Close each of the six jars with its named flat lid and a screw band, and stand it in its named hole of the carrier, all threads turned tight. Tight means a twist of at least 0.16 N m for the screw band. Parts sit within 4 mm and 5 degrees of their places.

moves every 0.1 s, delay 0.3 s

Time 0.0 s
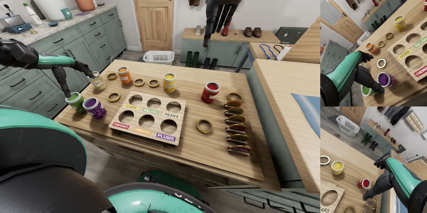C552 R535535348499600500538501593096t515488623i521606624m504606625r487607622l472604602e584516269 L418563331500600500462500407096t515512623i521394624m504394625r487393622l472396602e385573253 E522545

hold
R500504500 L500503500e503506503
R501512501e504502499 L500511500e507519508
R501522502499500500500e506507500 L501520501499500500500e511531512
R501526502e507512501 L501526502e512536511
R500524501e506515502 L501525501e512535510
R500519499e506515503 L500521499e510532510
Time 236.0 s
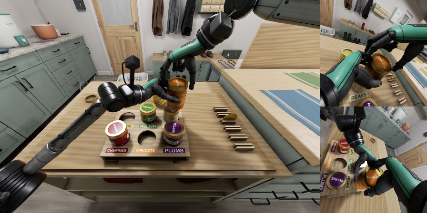C542 R513546331501600500407501538081t515499625i524595626m507595626r490540566l479539560e600510270 L513557331592540499499501400065t515491625i520411625m504410625r487412621l472397603e405580267 E500530

R500501499499446500500
R499500499500456499500
R499500499500468499500 Lt502468494i500517500m501510498r500504500
R500499499500482499500
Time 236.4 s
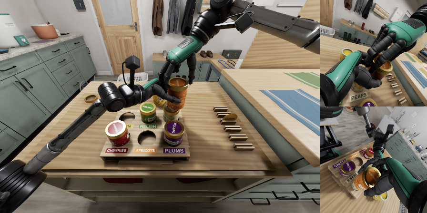C542 R513547331500600500408500460082t515499625i524595626m507595626r490540566l479539560e589517282 L513557331592540499499501400065t515491625i520411625m504410625r487412621l472397603e405580267 E500530

hold
hold
R501499499499501499500i500499500m500498500
R500499500499501498500t500502500i500496500m500495500
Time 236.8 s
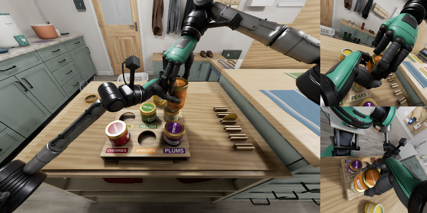C542 R513547331500600500431500428082t515499625i524595626m507595626r490540566l479539560e576519288 L513557331592540499499501400065t515491625i521410625m504410625r487412621l472397603e405580267 E500530

R499499500499501498500
R499499500498501499500i500496500m500495500e497495499
Rt500502500i500496500m500495500e498497500
R500499500500501500500i500496500m500495500
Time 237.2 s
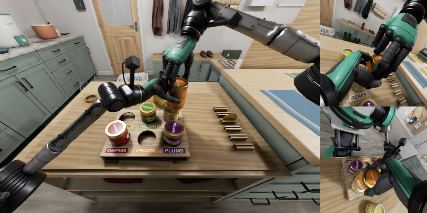C542 R513547331501600499430500428078t515500625i524593626m507592626r490540566l479539560e575519289 L513557331592540499499501400065t515491625i521410625m504410625r487412621l472397603e405580267 E500530

Ri500496500m500495500
R501499500500502500500t500502500i500496500m499500500
Ri500496500
Ri500501500m500501500
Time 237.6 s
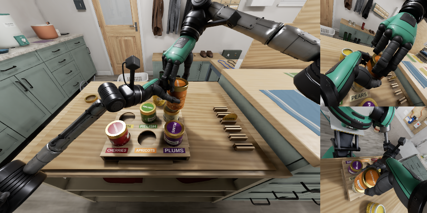C542 R513546332502600497429499429071t515502625i524588626m507588626r490540566l479539560e575518289 L513557331592540499499501400065t515490625i521410625m504410625r487412621l472397603e405580267 E500530

R500499499500501500500t500502500i500501500
R500499500500503500500
R500499499501509500500
R500500499501516499500
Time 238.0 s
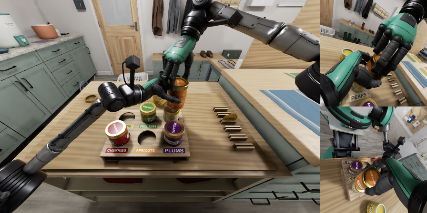C542 R513546332502600497428499431070t515503625i524587625m506588626r490540566l479539560e575518289 L513557331592540499499501400065t515490625i521410625m504410625r487412621l472397603e405580267 E500530

R500499499501529499500t500499500e527496488
R500499500501539499500t500505500i499496500m499496499r500500498l500501499
R501499499501546500500t500511500i499494500m499493499r500500497l501500497
R500500499501549500500t501513500i499493500m500493499e538491475
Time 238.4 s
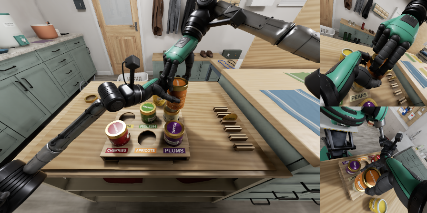C542 R513547331503600497417501444069t515504625i524588625m507589626r490540566l479539560e579518287 L513557331592540499499501400065t515490625i521410625m504410625r487412621l472397603e405580267 E500530

R500499500502551500500t501513499i500492500m500492499r500500497l501500497
R499498500502551500500r500500497l501500497
R499498499502551500500i499492500e516479477
R499498499501551500500t500513500r500500497l500500498
